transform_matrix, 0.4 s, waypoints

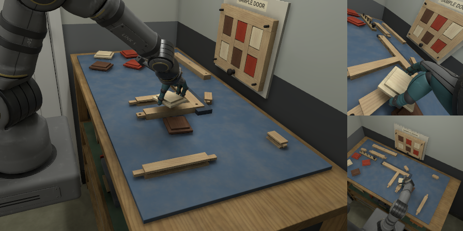R 479 110 76, -10 26 -96, 92 39 1, 68, tips 14 -1 104, 17 79 105, 4 80 105. Base. Camera 150 -642 482, 36 79 -49, 92 -39 6
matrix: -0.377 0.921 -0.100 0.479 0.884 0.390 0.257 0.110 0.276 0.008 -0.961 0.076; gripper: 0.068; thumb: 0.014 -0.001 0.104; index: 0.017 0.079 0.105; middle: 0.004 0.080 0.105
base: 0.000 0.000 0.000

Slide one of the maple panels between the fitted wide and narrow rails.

matrix: -0.852 0.457 -0.255 0.387 0.433 0.889 0.148 0.145 0.294 0.015 -0.956 0.078; gripper: 0.053; thumb: 0.015 0.015 0.104; index: 0.018 0.069 0.106; middle: 0.004 0.074 0.105
base: 0.001 0.000 0.000
